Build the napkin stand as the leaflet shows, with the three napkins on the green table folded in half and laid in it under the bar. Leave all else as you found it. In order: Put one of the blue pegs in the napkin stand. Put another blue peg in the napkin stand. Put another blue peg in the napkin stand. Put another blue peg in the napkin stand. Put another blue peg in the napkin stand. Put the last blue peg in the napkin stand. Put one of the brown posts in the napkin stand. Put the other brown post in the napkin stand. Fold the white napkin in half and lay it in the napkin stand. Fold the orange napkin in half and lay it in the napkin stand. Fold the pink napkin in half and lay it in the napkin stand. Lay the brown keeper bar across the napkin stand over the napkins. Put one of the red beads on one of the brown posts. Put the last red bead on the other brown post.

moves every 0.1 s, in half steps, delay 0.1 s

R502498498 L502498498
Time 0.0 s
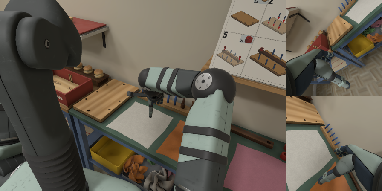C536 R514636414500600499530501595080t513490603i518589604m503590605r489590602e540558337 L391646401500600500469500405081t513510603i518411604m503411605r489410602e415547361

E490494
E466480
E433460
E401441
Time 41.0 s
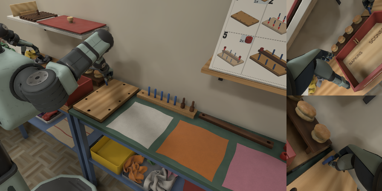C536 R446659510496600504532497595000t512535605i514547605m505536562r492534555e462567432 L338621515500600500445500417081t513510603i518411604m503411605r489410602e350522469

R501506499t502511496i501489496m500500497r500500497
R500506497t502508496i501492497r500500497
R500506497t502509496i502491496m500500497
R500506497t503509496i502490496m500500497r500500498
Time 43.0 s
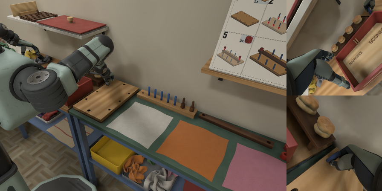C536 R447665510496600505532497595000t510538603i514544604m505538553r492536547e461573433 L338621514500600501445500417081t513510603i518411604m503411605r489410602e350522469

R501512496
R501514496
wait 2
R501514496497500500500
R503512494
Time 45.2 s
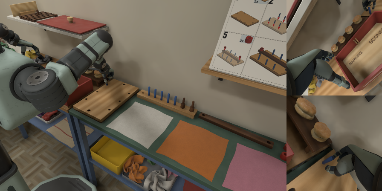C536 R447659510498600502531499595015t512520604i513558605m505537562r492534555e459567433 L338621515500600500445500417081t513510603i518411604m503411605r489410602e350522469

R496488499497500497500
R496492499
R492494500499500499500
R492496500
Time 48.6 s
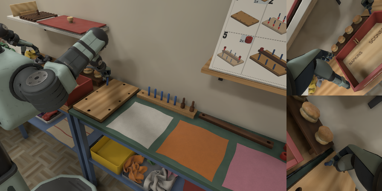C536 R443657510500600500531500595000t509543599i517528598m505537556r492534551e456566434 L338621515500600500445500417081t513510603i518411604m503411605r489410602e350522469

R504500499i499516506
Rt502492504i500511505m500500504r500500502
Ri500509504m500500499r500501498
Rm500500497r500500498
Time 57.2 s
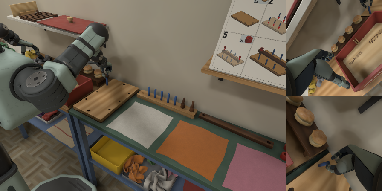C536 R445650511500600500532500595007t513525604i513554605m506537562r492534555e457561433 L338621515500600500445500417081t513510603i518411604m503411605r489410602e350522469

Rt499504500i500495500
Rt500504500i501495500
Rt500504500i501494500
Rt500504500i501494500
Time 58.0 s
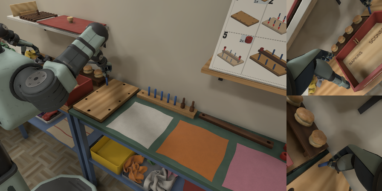C536 R445650511500600500532500595000t513533605i514543605m506537562r492534555e457561433 L338621515500600500445500417081t513510603i518411604m503411605r489410602e350522469

Rt501507497i501491497m500500498r500500499
R500500497t500504498i500494498m500500497r500500497
R500502497
R500504497m500500497
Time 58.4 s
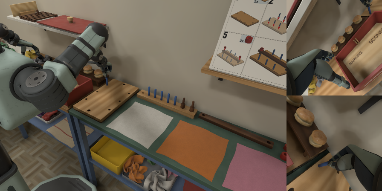C536 R445650511500600500532500595000t512534604i514542605m506537560r492534553e457562433 L338621515500600500445500417081t513510603i518411604m503411605r489410602e350522469

R501504496t501504499r500501498
R501504496i501496499
R500502497
R500504497t501506498i501494498
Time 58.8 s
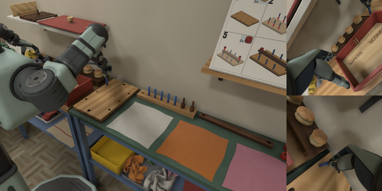C536 R445651511500600500532500595000t512534604i514543605m506537558r492535551e457562433 L338621515500600500445500417081t513510603i518411604m503411605r489410602e350522469

R500506497t501508498i501492497
R500498497
hold
Rt501508497
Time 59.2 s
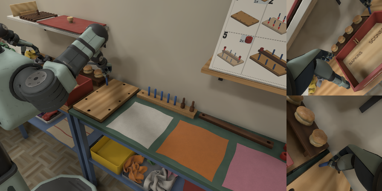C536 R445651511500600500532500595000t512534605i514542605m506537558r492535551e457562433 L338621515500600500445500417081t513510603i518411604m503411605r489410602e350522469

Rm500500499
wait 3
R500502497
R500504497
R501504496
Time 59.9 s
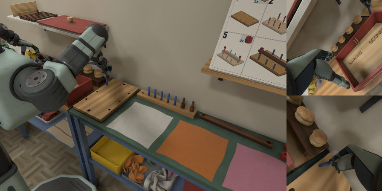C536 R445651511500600500532500595000t512534604i514542605m506537557r492535551e457562433 L338621515500600500445500417081t513510603i518411604m503411605r489410602e350522469

R501506496
R500508497
R500510497
R501512496
R500514494
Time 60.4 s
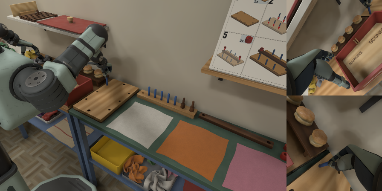C536 R445652511500600501532499595000t512534604i514542605m506537557r492535551e457563433 L338621514500600501445500417081t513510603i518411604m503411605r489410602e350522469

R500516494
R500518494
hold
R500522494
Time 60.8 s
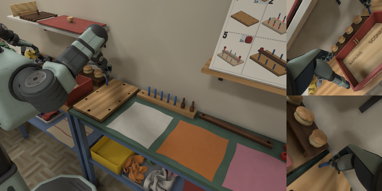C536 R445652512500600501532499595000t512534604i514542605m506537557r492535551e457563433 L338621514500600501445500417081t513510603i518411604m503411605r489410602e350522469

hold
R501500499500500500500
hold
hold
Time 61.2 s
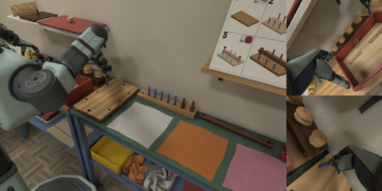C536 R445651512500600501532499595000t512534604i514542605m506537557r492535551e457563433 L338622515500600500445500417081t513510603i518411604m503411605r489410602e350522469

Rt502509497i502491496
Rt502510497i502490496m500500499r500500499
Rt502511496i502489495r500500498
Rt501507498i501492497r500500499
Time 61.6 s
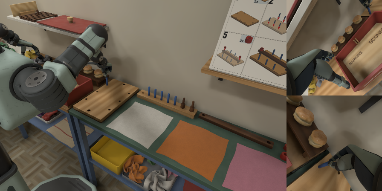C536 R445651512500600501532499595000t512535604i515542605m506537556r492535550e457563433 L338621514500600500445500417081t513510603i518411604m503411605r489410602e350522469

R500508497i500492497
R501512496t501507498r500500501
R500518494t502508497i501490496
R500524494t502506498i502492497
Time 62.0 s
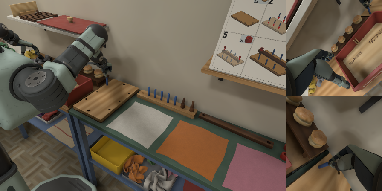C536 R445652512500600502532498595000t511535604i514542605m506537556r492535550e457563433 L338621514500600501445500417081t513510603i518411604m503411605r489410602e350522469

R501526493t502506498m500500501
R501528493
R501530493
R501532493i500491497
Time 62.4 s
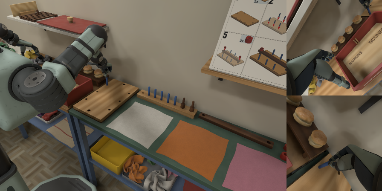C536 R445652512500600503532497595000t512536603i515543606m506537557r492535550e456564433 L338621514500600501445500417081t513510603i518411604m503411605r489410602e350522469

hold
R500532492
hold
R503532491
hold
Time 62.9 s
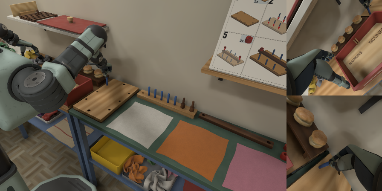C536 R445652512500600503532497595000t511536603i514543606m506537557r492535550e456564433 L338621514500600501445500417081t513510603i518411604m503411605r489410602e350522469

hold
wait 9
R501512496497500500500
R500520492
R500518492497498500500
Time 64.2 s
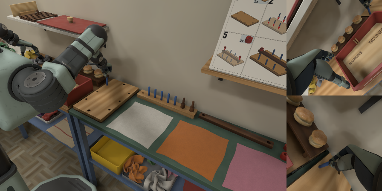C536 R445652512500600503532497595000t511535604i514543605m506537557r492535550e456563433 L338621514500600500445500417081t513510603i518411604m503411605r489410602e350522469

R500512486
R500506492496500501500
R500500494
R500496494t502507498
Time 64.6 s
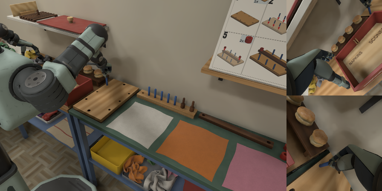C536 R445652511500600501532500595000t511535604i514542605m506537557r492535550e457562433 L338621515500600500445500417081t513510603i518411604m503411605r489410602e350522469

R501494493t503508497i502491496
R500494494t503510497i502490496m500500499r500500499
Rt503511496i502489495
Rt502512496i501488495m500500498r500501498
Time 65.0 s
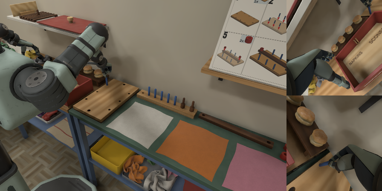C536 R445651511500600500532500595000t512535604i515542605m506537556r492535550e457561433 L338621515500600500445500417081t513510603i518411604m503411605r489410602e350522469

Rt502513495i501487494
Rt503513495i500486494m500500498r500501498
Rt503510496i498489495m500500499r500500499
Rt503500499i499498498m500500503r500499503
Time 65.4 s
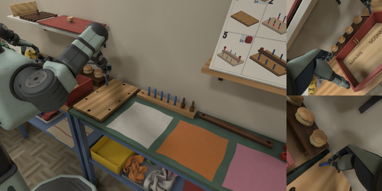C536 R445651511500600500532500595000t510536603i516541605m506537554r492536548e457561433 L338621515500600500445500417081t513510603i518411604m503411605r489410602e350522469

Rt503489501i498513501m500500505r500499504
Rt503486500i498519501m500501506r500499505
Rt502488501i497515501m500500505r500499505
hold
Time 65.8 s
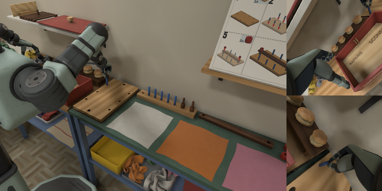C536 R445651511500600500532500595007t512525604i514553605m506537560r492535552e457561433 L338621515500600500445500417081t513510603i518411604m503411605r489410602e350522469

hold
hold
hold
hold
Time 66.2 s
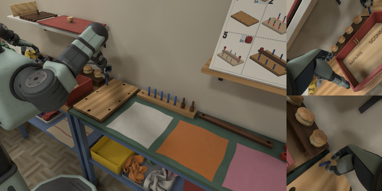C536 R445651511500600500532500595013t513521605i512557606m506537562r492534555e457561433 L338621515500600500445500417081t513510603i518411604m503411605r489410602e350522469

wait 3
R500502497
R500506497
R500508497
R503510497
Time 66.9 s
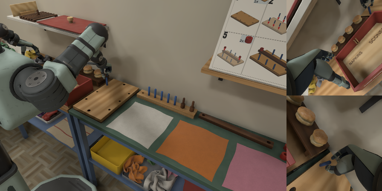C536 R445652511500600500532500595013t513521605i512557606m506537562r492534555e457562433 L338621515500600500445500417081t513510603i518411604m503411605r489410602e350522469

R503512497
R500512497
R500512497
R500510497
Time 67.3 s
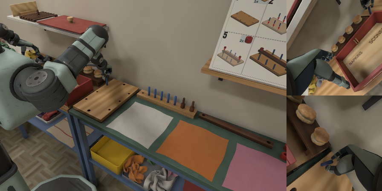C536 R445655511500600500532500595013t513521605i512557606m506537562r492534555e457564434 L338621515500600500445500417081t513510603i518411604m503411605r489410602e350522469

R500506497
R501504496
hold
hold
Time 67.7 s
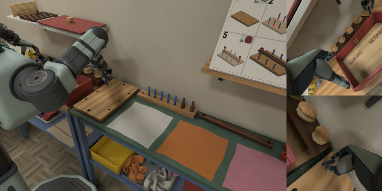C536 R445656511500600500532500595013t513521605i512557606m506537562r492534555e457565434 L338621515500600500445500417081t513510603i518411604m503411605r489410602e350522469

hold
Rt500505500i500495500
Rt500507500i501494500
Ri501493500
R500498497t500505500i501493500
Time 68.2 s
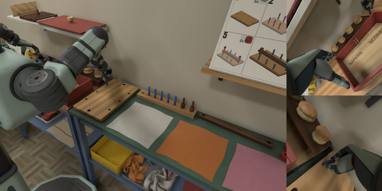C536 R445656510500600500532500595005t513526605i513552606m506537562r492534555e457565434 L338621515500600500445500417081t513510603i518411604m503411605r489410602e350522469

Rt500505500i501494500
Rt500502500i500497500
Rt501506498i501494497
Rt501510496i502489495m500500498r500500498
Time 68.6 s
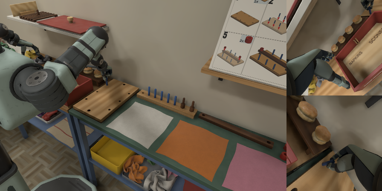C536 R445656511500600500532500595002t513528605i513549606m506537562r492534555e457565434 L338621515500600500445500417081t513510603i518411604m503411605r489410602e350522469

Rt501514495i502486494m500500497
Ri502487495r500500497
Rm500500497
Rr500500498
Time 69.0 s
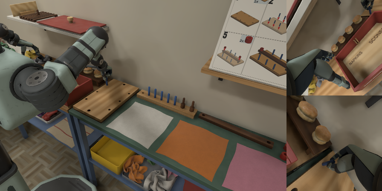C536 R445656511500600500532500595001t512528604i514548605m506537559r492534552e457565434 L338621515500600500445500417081t513510603i518411604m503411605r489410602e350522469

Rm500500497r500500498
hold
Rm500500497r500500498
R500498497
R500496497t502513496m500500498r500501498
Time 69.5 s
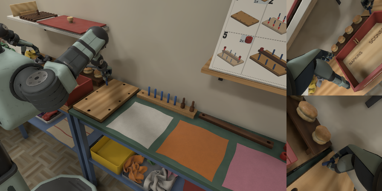C536 R445656511500600500532500595001t512528604i514548605m506537555r492534550e457565434 L338621515500600500445500417081t513510603i518411604m503411605r489410602e350522469

R500494497
R500494497
Rm500501499r500501499
R500496497
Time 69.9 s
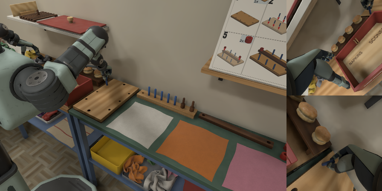C536 R445656511500600500532500595001t513529604i514548605m506537554r492535548e457565434 L338621515500600500445500417081t513510603i518411604m503411605r489410602e350522469

R500494497
R500494497
hold
hold
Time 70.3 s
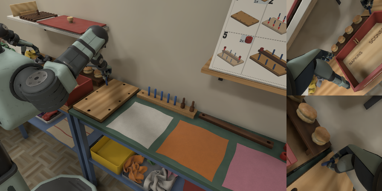C536 R445655511500600500532500595001t513529604i514548605m506538553r492536548e456564434 L338621515500600500445500417081t513510603i518411604m503411605r489410602e350522469

R503494497t502515494i502486494r500501499
R503490497t502517494i502484494
R500488497
R500488497i503483493
R500488497
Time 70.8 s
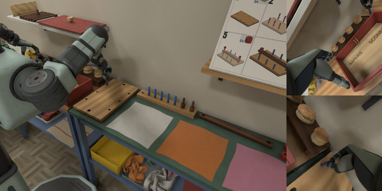C536 R445653511500600500532500595001t513529604i513548606m506538553r492537547e457563433 L338621515500600500445500417081t513510603i518411604m503411605r489410602e350522469

R501486496
R501486496
R500488497
R500492497
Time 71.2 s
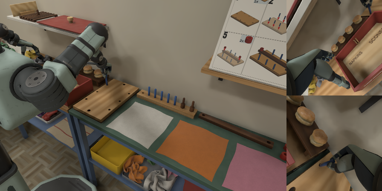C536 R445651511500600500532500595001t513529604i513548606m506538553r492537547e457561433 L338621515500600500445500417081t513510603i518411604m503411605r489410602e350522469

hold
hold
R500500497
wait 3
R500500497
R500504497
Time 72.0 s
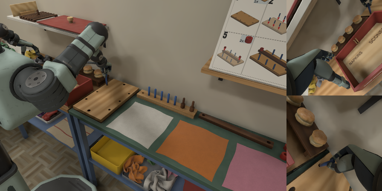C536 R445650511500600500532500595001t513529604i514548606m506538553r492537547e457561433 L338621515500600500445500417081t513510603i518411604m503411605r489410602e350522469

R500508497
R500508497
R503506497
R503506497
